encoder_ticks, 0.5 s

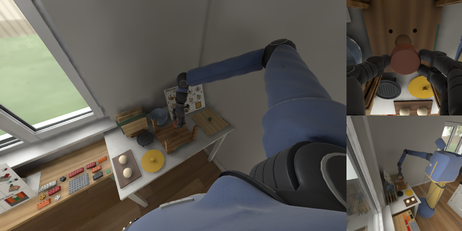R joints 94 52 -116 112 -63 -3 -34, 664 -299 189, -1 10 -99, -100 -4 0, 48, tips 0 -35 176, 15 35 178, -15 35 178. Torso joints 919. Base. Head -23 47. Camera 130 -39 913, 62 -27 -74, -40 -92 0
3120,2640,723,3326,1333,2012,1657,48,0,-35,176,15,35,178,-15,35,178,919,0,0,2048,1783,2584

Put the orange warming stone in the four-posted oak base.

3018,2590,700,3247,1427,1956,1619,33,0,-5,165,15,9,171,-15,10,171,919,0,0,2048,1785,2583
